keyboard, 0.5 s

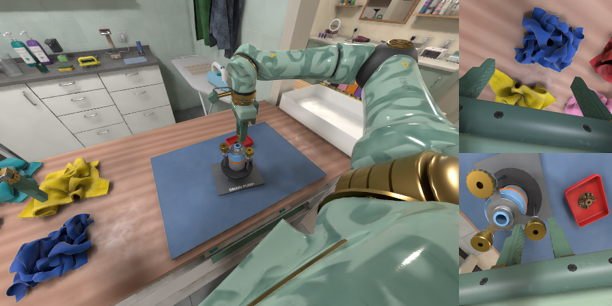R 39 331 412, 0 100 0, -23 0 97, 35. L -461 307 128, 0 100 0, -77 0 -64, 110. Base. Head -40 46. Camera 513, 0 72 70, 100 0 0

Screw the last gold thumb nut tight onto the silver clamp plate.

R> f1 q41 x33
